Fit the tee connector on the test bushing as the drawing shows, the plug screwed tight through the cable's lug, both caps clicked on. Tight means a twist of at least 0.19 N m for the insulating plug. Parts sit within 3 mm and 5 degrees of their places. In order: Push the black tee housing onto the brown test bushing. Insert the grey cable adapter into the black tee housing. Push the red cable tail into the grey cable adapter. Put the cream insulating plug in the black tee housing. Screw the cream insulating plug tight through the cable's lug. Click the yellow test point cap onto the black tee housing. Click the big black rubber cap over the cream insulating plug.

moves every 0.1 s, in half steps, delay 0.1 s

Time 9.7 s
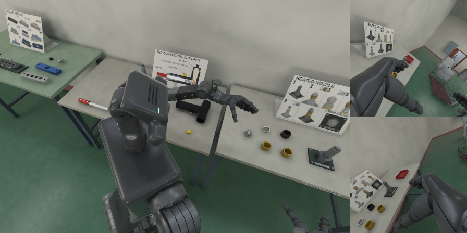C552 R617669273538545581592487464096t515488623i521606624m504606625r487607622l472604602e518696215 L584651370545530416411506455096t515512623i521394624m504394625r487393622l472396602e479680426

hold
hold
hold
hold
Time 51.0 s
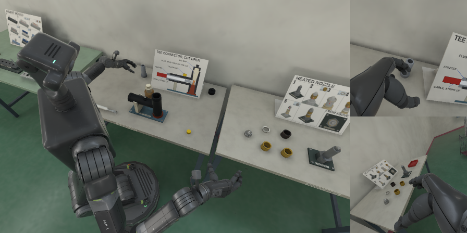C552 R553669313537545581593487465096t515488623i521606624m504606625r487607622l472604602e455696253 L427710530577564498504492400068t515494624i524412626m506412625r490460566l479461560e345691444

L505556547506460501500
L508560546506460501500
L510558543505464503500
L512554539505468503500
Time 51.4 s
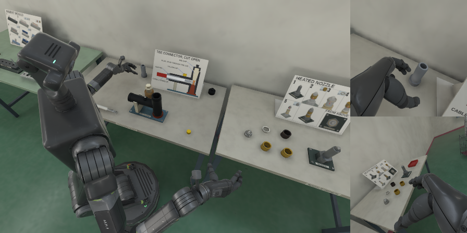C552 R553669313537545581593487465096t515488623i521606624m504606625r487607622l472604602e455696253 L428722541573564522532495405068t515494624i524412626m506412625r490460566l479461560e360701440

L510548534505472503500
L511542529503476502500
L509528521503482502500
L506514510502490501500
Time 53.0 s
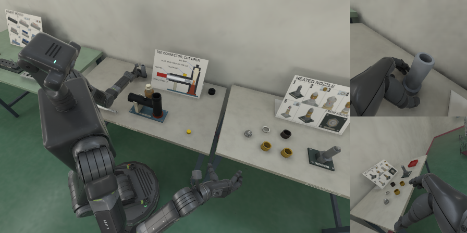C552 R553669313537545581593487465096t515488623i521606624m504606625r487607622l472604602e455696253 L439744556565564541554500416068t515494624i524412626m506412625r490460566l479461560e392704443

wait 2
Lt500497500i500502500m500503500
Lt500495500i500504500m500505500
Lt500495500m500505500
Lt500495500i500504500m500505500
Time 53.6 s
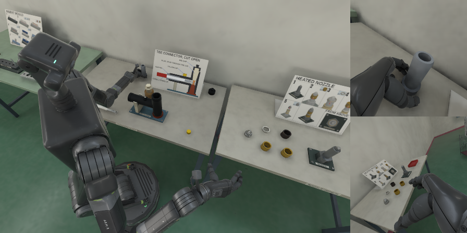C552 R553669313537545581593487465096t515488623i521606624m504606625r487607622l472604602e455696253 L440744556565564541554500416063t515492624i524414626m506414625r490460566l479461560e393704443

Lt500496500i500504500m500505500
Lt500496500i500504500m500505500
Lt500496500i500505500m500505500
Lt500496500i500505500m500501500
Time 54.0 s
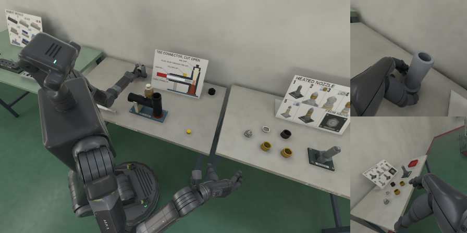C552 R553669313537545581593487465096t515488623i521606624m504606625r487607622l472604602e455696253 L440744556565564541554500416053t515487624i524419626m506420625r490460566l479461560e393704443

Lt500496500i500505500m500499500
Lt500501500i500501500m500501500
Lt501489499i500505499m500507499r500500499l500500499
Lt502477495i499512498m500512497r500500497l500500497
L500496500t502468492i498516497m500515496l501500497
L500484500r500500497
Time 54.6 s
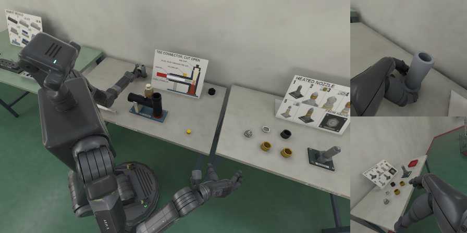C552 R553669313537545581593487465096t515488623i521606624m504606625r487607622l472604602e455696253 L440744556565564541554500416046t515483624i524423625m506422625r490460564l479461558e393704443

L500468500t502468491i498518496m499517495r500500497l501499498
L499450497l501500498
L496438491500498500500t503469491r500500497l500500498
L492438477500494500500i499517497r500500497l500500498e487512479
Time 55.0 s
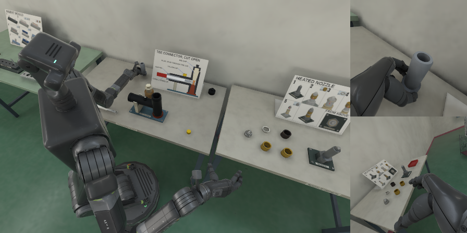C552 R553669313537545581593487465096t515488623i521606624m504606625r487607622l472604602e455696253 L439737556565564541554500416045t514483624i523423625m506423625r490460561l479460555e392705442

L488448465500492500500
L489462468500492500500r500499497l500499498
L491474476500494500500
L495484488
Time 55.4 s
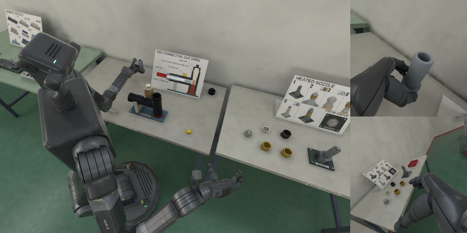C552 R553669313537545581593487465096t515488623i521606624m504606625r487607622l472604602e455696253 L437727549562564545558500419045t515483624i524423625m506423625r491460558l479460553e390708437

Lr499499499l500499499
L502500501
hold
Lt504468491r500498499l500499499
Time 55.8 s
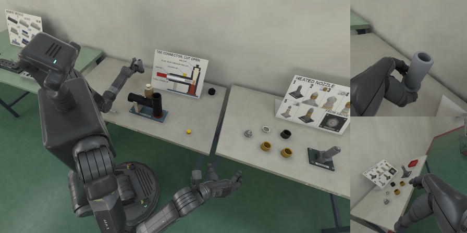C552 R553669313537545581593487465096t515488623i521606624m504606625r487607622l472604602e455696253 L437726549562564545559500419045t515483624i524423625m506423625r490459557l478459552e390708435

hold
hold
L503498499
hold
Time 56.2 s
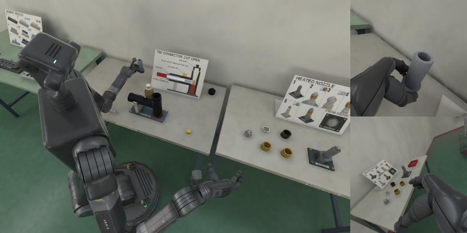C552 R553669313537545581593487465096t515488623i521606624m504606625r487607622l472604602e455696253 L437726549562564545559500419045t515483624i524423625m506423625r490457556l478458551e390708435

hold
hold
B500499502
B500497508
L500498500 B501495518
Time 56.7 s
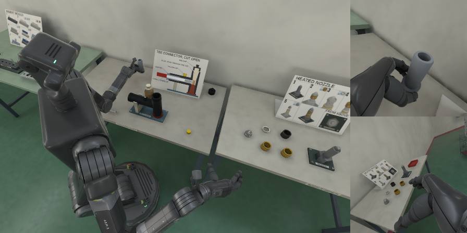C552 R553669313537545581593487466096t515488623i521606624m504606625r487607622l472604602e455696253 L437726548562564545559500419045t515483624i524423625m506423625r490457556l478458551e390708435

B502492527
B502489536
B502486544
B503484552
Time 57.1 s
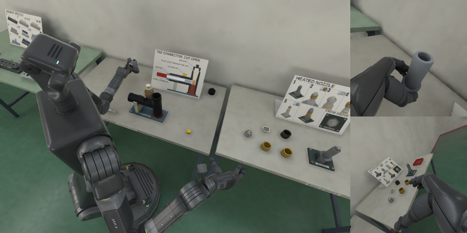C552 R558669322530546584595487473096t515488623i521606624m504606625r487607622l472604602e465696254 L423726547558564550565500424045t515483624i524423625m506423625r490457556l478458551e386708431

B503482558
B504481564
B504479569
B505478575
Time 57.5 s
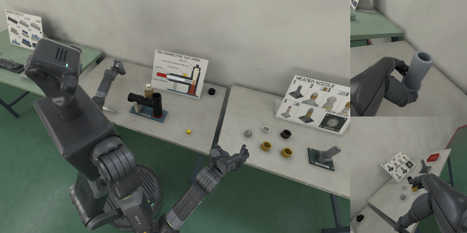C552 R566669341515545588599487490096t515488623i521606624m504606625r487607622l472604602e486696259 L394726540549564559577500437045t515483624i524423625m506423625r490457556l478458551e377708419

B505477577
B505476580
B505476580
B505476580
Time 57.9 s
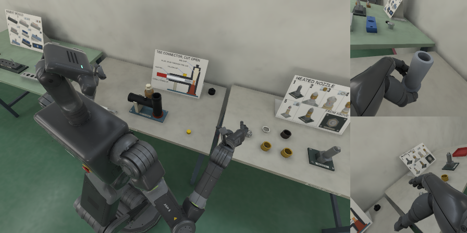C552 R571669371494545589598487513096t515488623i521606624m504606625r487607622l472604602e513696272 L357726524533564569590500457045t515483624i524423625m506423625r490457556l478458551e369708402

B505476579
B505477577
B505478573
B504479568
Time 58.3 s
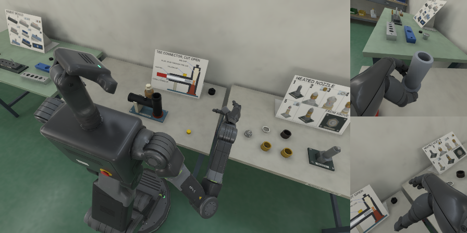C552 R569669401473545585592487537096t515488623i521606624m504606625r487607622l472604602e536696291 L325726498516564575598500480045t515483624i524423625m506423625r490457556l478458551e366708383

B504481563
B503483558
B503484551
B502487543
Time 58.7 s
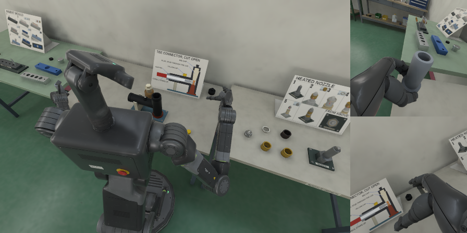C552 R562669425456545578583487554096t515488623i521606624m504606625r487607622l472604602e552696311 L303726472501564577600500499045t515483624i524423625m506423625r490457556l478458551e366708367

B502490534
B501492526
Lt502468491i498518496m501516496 B501495517
B500498508
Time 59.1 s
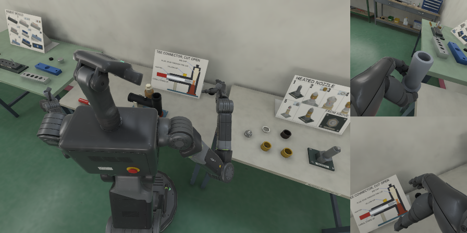C552 R557669438448545572577487563096t515488623i521606624m504606625r487607622l472604602e558696323 L294726455492564576599500510045t515483624i524423625m506423625r490457556l478458551e368708358

hold
hold
hold
hold
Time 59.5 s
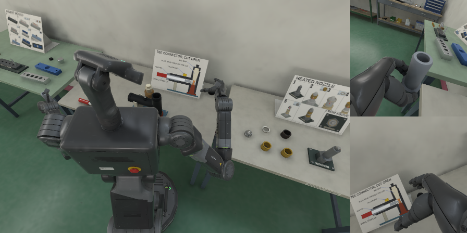C552 R555669439447545572576487564096t515488623i521606624m504606625r487607622l472604602e559696324 L293726453491564576599500512045t514483624i524423625m507423625r490457556l478458551e368708357

hold
L516496505498504508500
L533494507496508514500
L546492508495512520500
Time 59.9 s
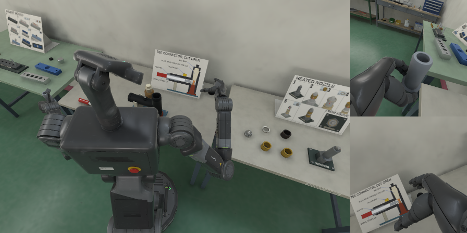C552 R555669439447545572576487564096t515488623i521606624m504606625r487607622l472604602e559696324 L295726454490565576599503510045t514483624i524423625m507423625r490457556l478458551e369709357

L554488511493516524500t504468491
L562488513492518530500
L564488514491518532500e524512475
L568490514491518532500e507508467
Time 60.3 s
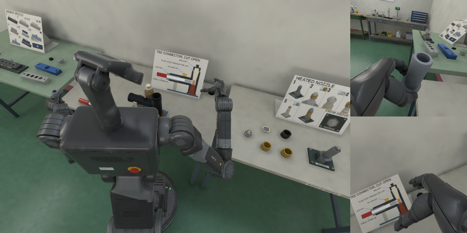C552 R555669439447545572576487564096t515488623i521606624m504606625r487607622l472604602e559696324 L307724456486566573597523498045t515483624i524423625m507423625r490457556l478458551e375711353

L568490514492518530500e503506467
L568490514494520531500e503504471
L568490514494520531500e495502472
L568490514491520532500e497502477
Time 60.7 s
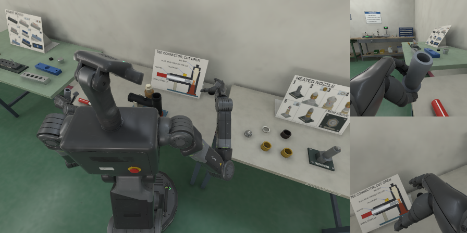C552 R556669439447545572576487564096t515488623i521606624m504606625r487607622l472604602e559696324 L321722458480567572588544483045t515483624i524423625m507423625r490457556l478458551e376713346

L568490514491520532500t505468491m499516495e507502483
L570490515492518530500e514504487
L573492514491518532500e504502489
L573492514491520532500e491498488
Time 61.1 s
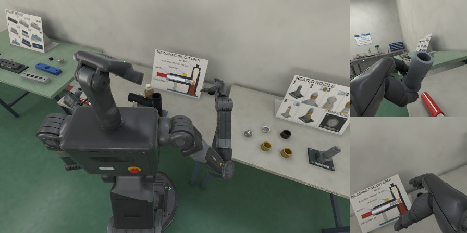C552 R556669439447545572576487564096t515488623i521606624m504606625r487607622l472604602e559696324 L336720461474566570572561468045t516483624i524423625m507423625r490457556l478458551e378713342

L571492513491520532500e487496490
L573494514492518530500e496500495
L575496514492518530500
L579496516489518531500
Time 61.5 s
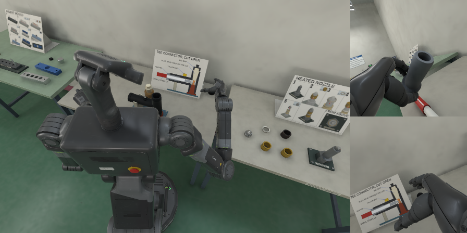C552 R556669439447545572576487564096t515488623i521606624m504606625r487607622l472604602e559696324 L352718464468564570551574455045t516483624i524423625m507423625r490457556l478458551e377713341

L581500517489520531500
L581502517491520532500
L582504515491518532500
L583504516489518531500e505500515
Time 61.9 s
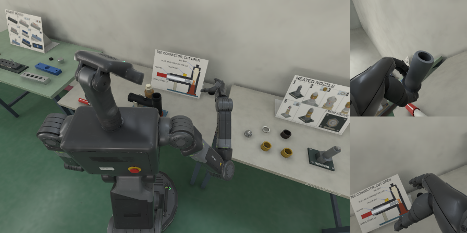C552 R556669439447545572576487564096t515488623i521606624m504606625r487607622l472604602e559696324 L369718467463561570525579444045t517483624i524423625m507423625r490457556l478458551e379714342

L583504516489518531500e498498520
L583506516489520531500e490494524
L585508517490520529500t502468491e490494529
L579508516491518527500e497496529
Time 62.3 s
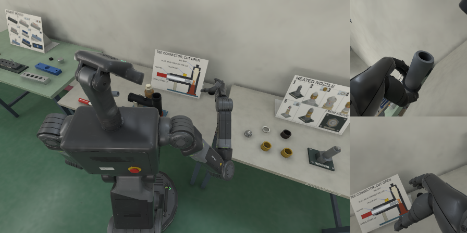C552 R556669439447545572576487564096t515488623i521606624m504606625r487607622l472604602e559696324 L387719470458557571499577437045t517483624i524423625m507423625r490457556l478458551e379713346

L569508512490514524500
L557506510492512521500
L542504508494510515500
L520502505
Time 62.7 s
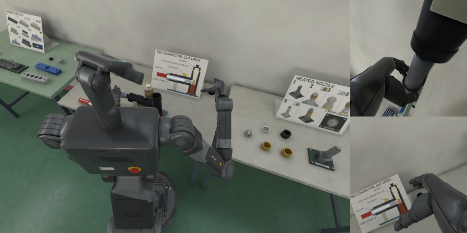C552 R556669439447545572576487564096t515488623i521606624m504606625r487607622l472604602e559696324 L401721473455554572479572433045t517483624i524423625m507423625r490457556l478458551e381713351

L506498501499502502500
hold
hold
Lt501468491
hold
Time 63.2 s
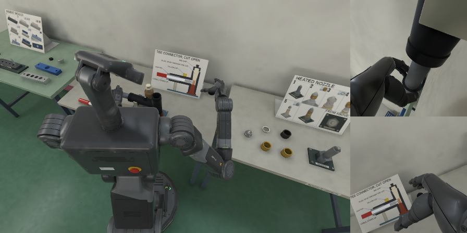C552 R556669439447545572576487564096t515488623i521606624m504606625r487607622l472604602e559696324 L403721473455553572476570433045t517483624i524423625m507423625r490457556l478458551e382713352

L497500501
L496500500
hold
L497500501
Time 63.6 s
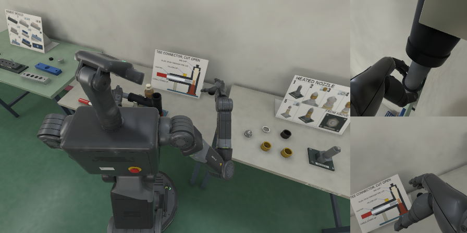C552 R556669439447545572576487564096t515488623i521606624m504606625r487607622l472604602e559696324 L403721473455553572476570433045t516483624i524424625m507423625r490457556l478458551e382713352

hold
hold
L500498500501502498500
L503496499499506497500
L505496499499508497500
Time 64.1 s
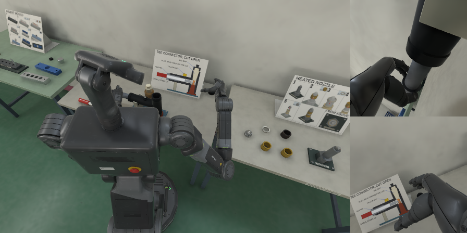C552 R556669439447545572576487564096t515488623i521606624m504606625r487607622l472604602e559696324 L403721473457554572476571433045t515483624i524424625m507423625r490457556l478458551e381713352

L508496498499504497500
L509498496499502497500
L511498497
L509500496
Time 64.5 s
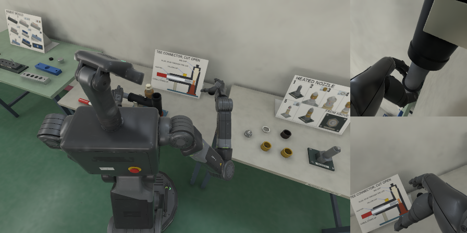C552 R556669439447545572576487564096t515488623i521606624m504606625r487607622l472604602e559696324 L405721472460555573475571434045t515483624i524424625m507423625r490457556l478458551e381713351

L509500496
L506500497
L503498499
hold
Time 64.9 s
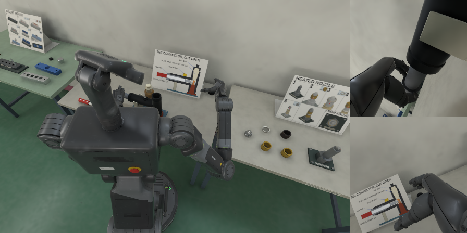C552 R556669439447545572576487564096t515488623i521606624m504606625r487607622l472604602e559696324 L408721471460555573475571434045t515483624i524424625m507423625r490457556l478458551e382713351

hold
L512498495e493498508
L529498489e491496511
L539498485e502498508
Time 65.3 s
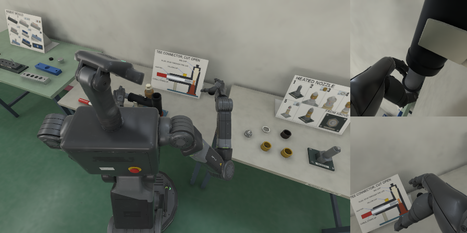C552 R556669439447545572576487564096t515488623i521606624m504606625r487607622l472604602e559696324 L410720471460555573475571434045t515483624i524424625m507423625r490457556l478458551e382713351

L539498485e508500507
L538500487e502498513
L533500487e495496516
L518498492e496496511
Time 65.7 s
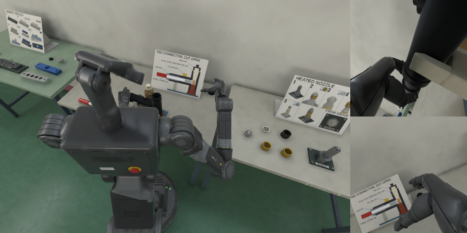C552 R556669439447545572576487564096t515488623i521606624m504606625r487607622l472604602e559696324 L418720468460554574475571434045t515483624i524424625m507423625r490457556l478458551e382713353

hold
hold
L497500501
Lt502475495i498513498m500512498
Lt500492499i499504499m500504499
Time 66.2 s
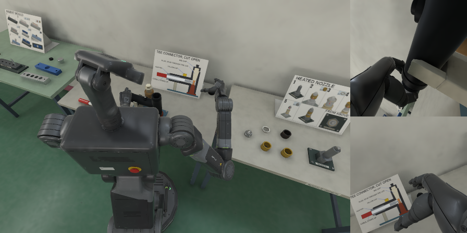C552 R556669439447545572576487564096t515488623i521606624m504606625r487607622l472604602e559696324 L420720467460555573475571434045t515483624i524424625m507423625r490457556l478458551e381712355

Lt500501500i500499500m500499500
Lt500501500
Lt500501500i500498500m500498500
Lt500501500i500498500m500498500
Lt500506500i500494500m500494500r500501501l500501501
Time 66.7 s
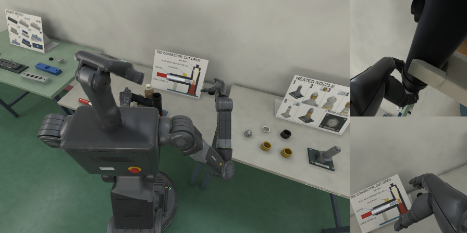C552 R556669439447545572576487564096t515488623i521606624m504606625r487607622l472604602e559696324 L420720467460555573475571434050t515486625i524422625m507421625r490457556l478458551e381712355

Lt500511499i500490500m500489500r500501502l500500503
Lt500508500i500492500m500492500r500502506l500501504
Lt500504500r500501504l501502506
L497498501
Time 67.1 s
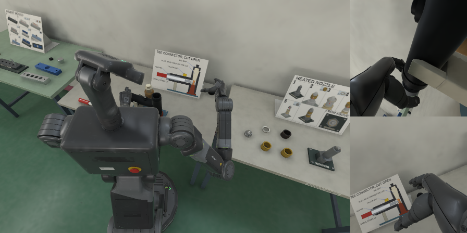C552 R556669439447545572576487564096t515488623i521606624m504606625r487607622l472604602e559696324 L420720467460555573475571434068t515495624i524413625m507412625r490458559l478458553e381712355

L492490493t500499500r500502503l500501502
L483480485r500502503l500500502
L475470476r500501503
L469464473
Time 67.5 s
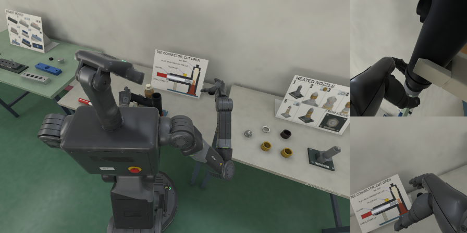C552 R556669439447545572576487564096t515488623i521606624m504606625r487607622l472604602e559696324 L418718465460555573475571434068t515495624i524412625m507411625r490461563l478460558e380712353

L475468476r500499501
L480474483r500499501l501501501
L489486491r500499501
Lr500500501
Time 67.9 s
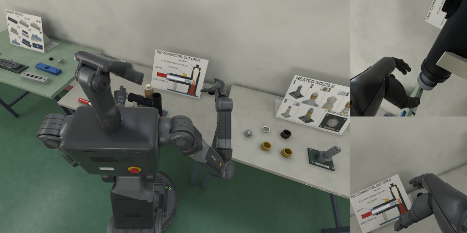C552 R556669439447545572576487564096t515488623i521606624m504606625r487607622l472604602e559696324 L413712460460555574475571434068t515495624i524412625m507411625r490460565l478460559e375712349

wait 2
Li500499500
Lt500504501i499495501m499497501r500501505l500500501
Lt500510500i498488500m499491500r499499524l501502514
Lt500515499i497488500m498486500r496474550l499490538
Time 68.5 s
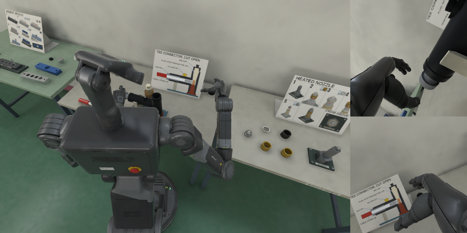C552 R556669439447545572576487564096t515488623i521606624m504606625r487607622l472604602e559696324 L413711460460555573475571434070t515496625i524410626m507411625r490460567l479461560e374712349

Lt500513498i498489498m498486499r497442550l494458546
Lr498441530l491438529
Li500497499r500457506l494449506
Lr501482498l499475494
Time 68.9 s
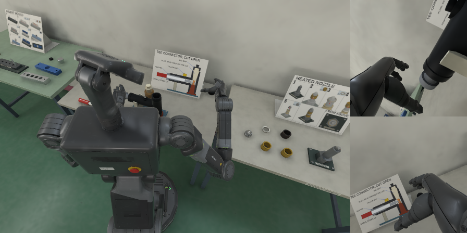C552 R556669439447545572576487564096t515488623i521606624m504606625r487607622l472604602e559696324 L413711460460555573475571434096t515511623i521398625m504395625r487412624l474425610e374712349

Lr500491498l501490495
L497500501l500494497
Ll499494497
Ll499497498
